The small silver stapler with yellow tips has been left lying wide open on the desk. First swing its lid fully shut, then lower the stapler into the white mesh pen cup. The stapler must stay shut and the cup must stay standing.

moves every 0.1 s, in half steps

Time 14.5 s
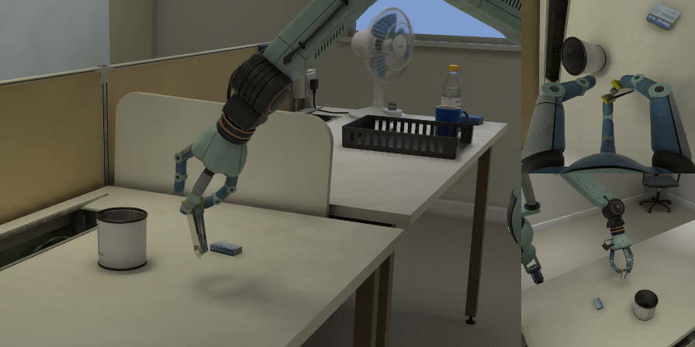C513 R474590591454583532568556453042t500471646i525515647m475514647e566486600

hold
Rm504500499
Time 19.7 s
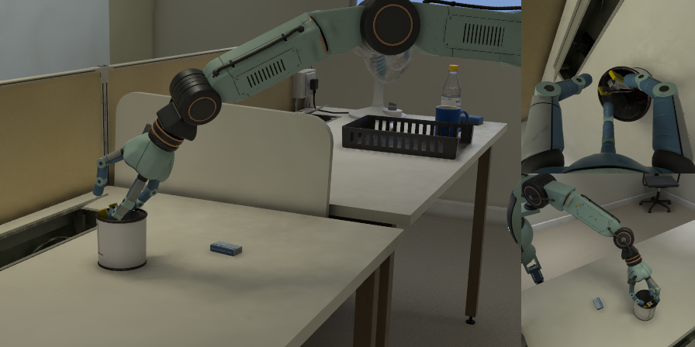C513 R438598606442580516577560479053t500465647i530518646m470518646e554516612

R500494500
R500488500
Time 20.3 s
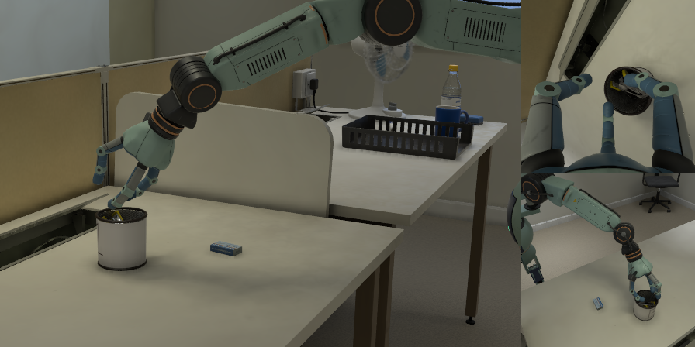C513 R438592606442580516577560479054t500465647i530517646m470518646e555511612

R515438495
R523436494
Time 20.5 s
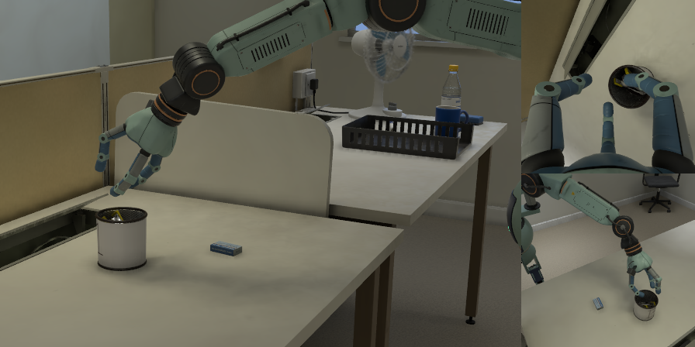C513 R440585606442580516577560479054t500465647i530517646m470518646e556504612

R530440491
R539450488
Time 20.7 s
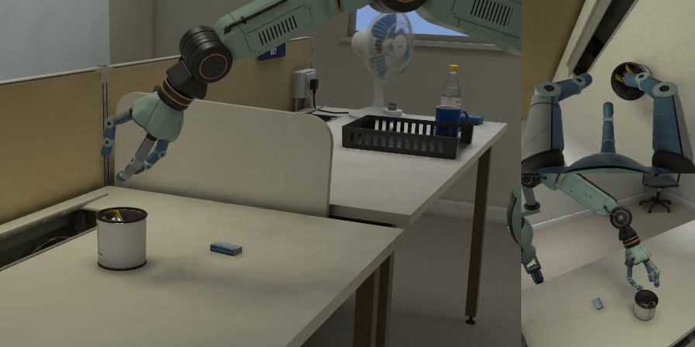C513 R443578605442580516577560479054t500465647i530517646m470518646e559496612

R544460488
R537470491
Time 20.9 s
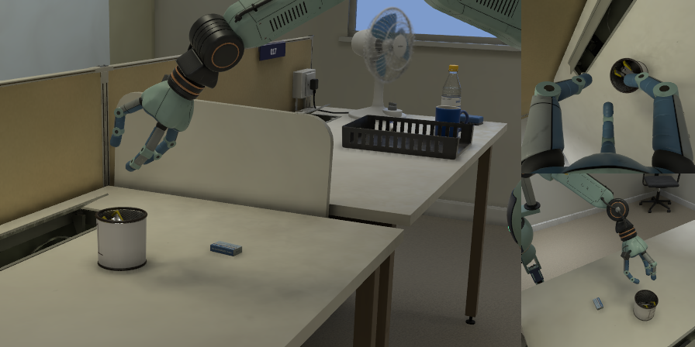C513 R447574604442580516577560479054t500465647i530517646m470518646e562489612

R526484493
R514494497
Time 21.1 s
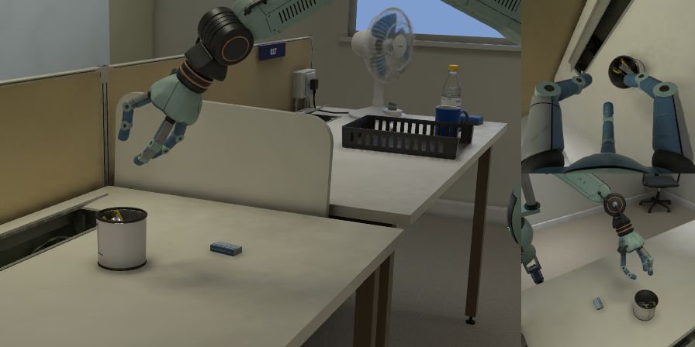C513 R451572603442580516577560479054t500465647i530517646m470518646e564485612

hold
R500500500
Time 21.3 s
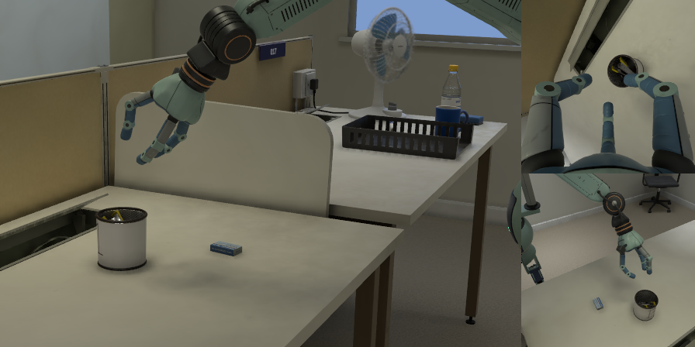C513 R451571603442580516577560479054t500465647i530517646m470518646e564484612

hold
hold
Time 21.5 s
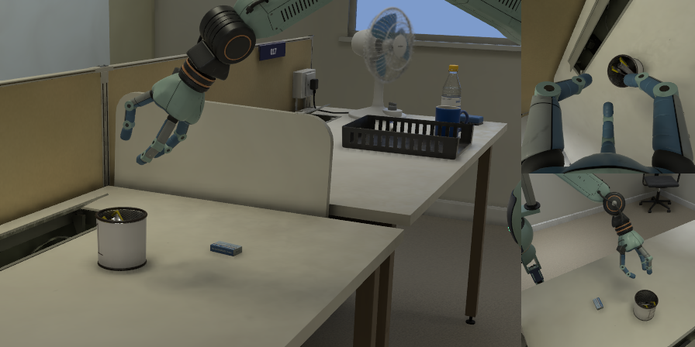C513 R451571603442580516577560479054t500465647i530517646m470518646e564484612

hold
hold
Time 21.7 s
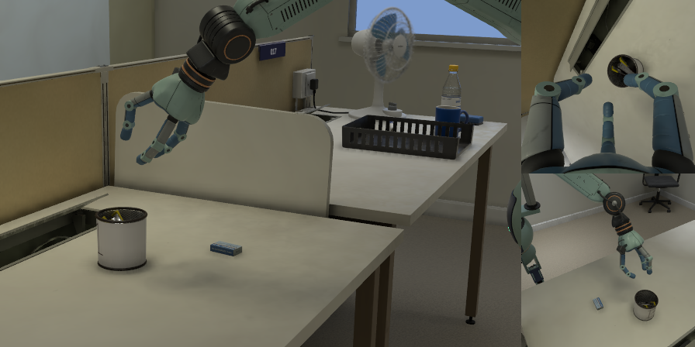C513 R451571603442580516577560479054t500465647i530517646m470518646e564484612

hold
hold
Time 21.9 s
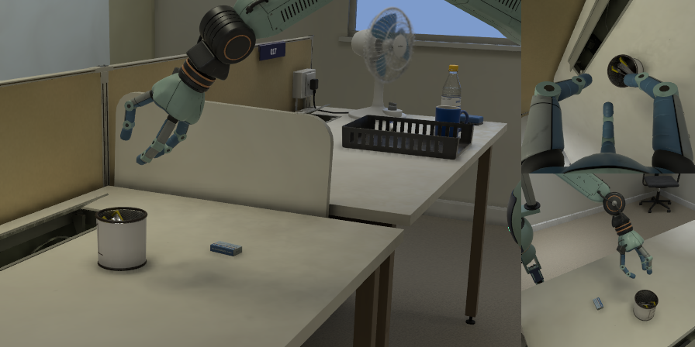C513 R451571603442580516577560479054t500465647i530517646m470518646e564484612

hold
hold
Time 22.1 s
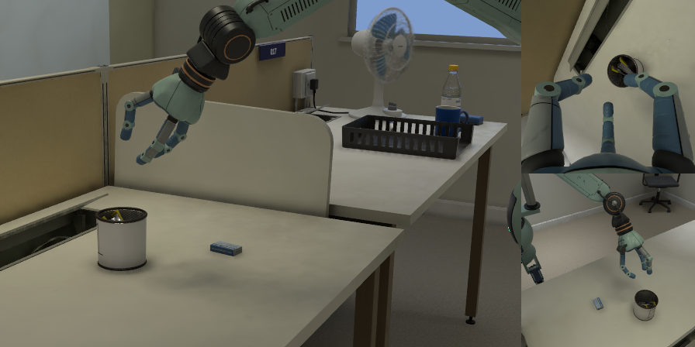C513 R451571603442580516577560479054t500465647i530517646m470518646e564484612

done
